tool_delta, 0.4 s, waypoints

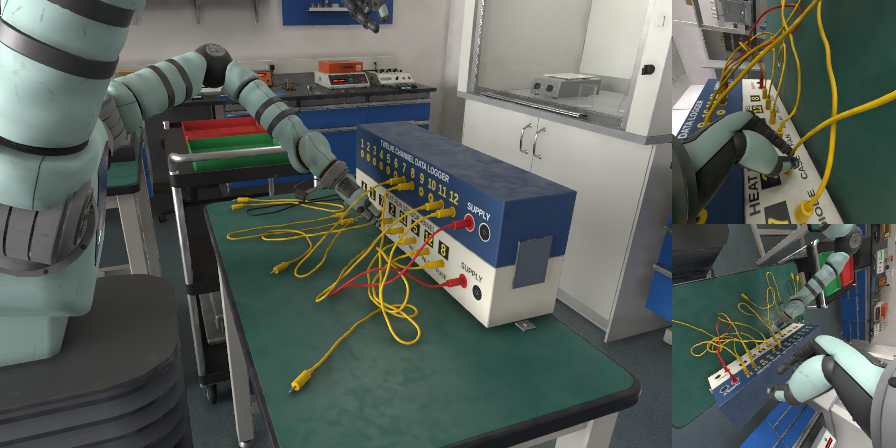R 54 6 693, 56 80 -21, -31 43 85, 9, tips 13 24 104, 13 54 105, 5 37 63. L 81 405 956, 59 77 25, -44 5 89, 0, tips 12 -30 105, 14 -44 106, 5 -37 56. Base. Camera 458, 0 39 92, 100 1 0

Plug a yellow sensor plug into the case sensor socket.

R500500500500500500501t500500500i499501500m500500500 L499500500500500500509t501505500i498489499m500501506 B500500500
